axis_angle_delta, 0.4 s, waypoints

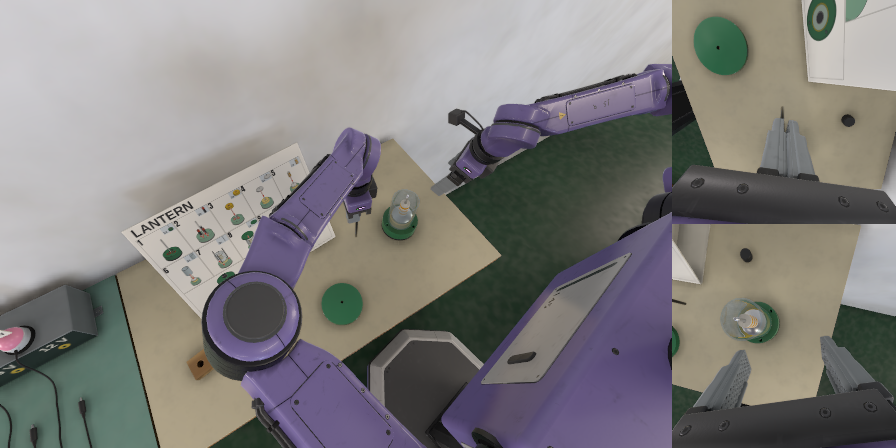R 414 -245 214, 33 7 -94, 21 -98 0, 82. L 499 -15 191, -1 1 -100, 89 -46 -2, 4. Base. Camera 249 238 814, 37 -30 -88, -67 -74 -3

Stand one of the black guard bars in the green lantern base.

right position: 0.0 0.0 0.0; rotation: 0.97 -0.05 0.22 0.1
left position: -2.1 -9.7 -2.4; rotation: -0.36 -0.23 0.91 2.6; gripper: 0.0
base: 0.0 0.0 0.0
